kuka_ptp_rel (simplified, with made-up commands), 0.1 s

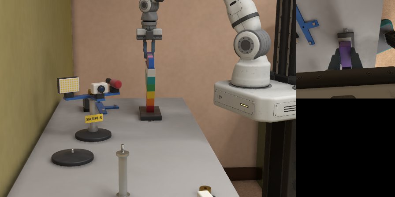R joints 62 22 110 0 48 51, 288 -431 252, 0 0 -100, -92 38 0, 21. Torso joints 548. Base. Camera 1187 1431 533, -42 -88 -22, -90 43 0

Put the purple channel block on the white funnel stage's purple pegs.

PTP_REL {A1 0.05, A2 0.04, A3 0.01, A4 0.20, A5 -0.09, A6 -0.21}
GRIP(37.9)
